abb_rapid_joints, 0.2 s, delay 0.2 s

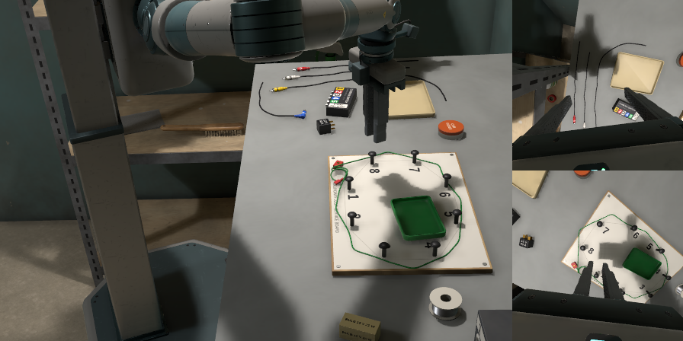R joints -16 110 10 128 101 -74 35, 412 -456 113, 0 -1 -100, 12 -99 1, 22. L joints 93 13 -83 88 -87 98 -104, 613 -15 143, 0 0 -100, 0 -100 0, 128. Torso joints 682. Camera -136 -1580 867, 21 80 -56, 95 -30 -8
T_ROB_R: MoveAbsJ [-15.8,110.3,10.4,128.2,101.1,-73.7,34.7], vmax, fine, tool0;
T_ROB_R: g_MoveTo 22.0;
T_ROB_L: MoveAbsJ [93.4,12.6,-82.8,87.7,-87.0,98.1,-104.5], vmax, fine, tool0;
T_ROB_L: g_MoveTo 128.0;
Set_torso [682.0];

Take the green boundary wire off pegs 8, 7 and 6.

T_ROB_R: MoveAbsJ [-35.0,117.3,16.0,135.7,90.3,-59.0,47.2], vmax, fine, tool0;
T_ROB_R: g_MoveTo 21.9;
T_ROB_L: MoveAbsJ [93.4,12.5,-82.8,87.6,-87.0,98.1,-104.4], vmax, fine, tool0;
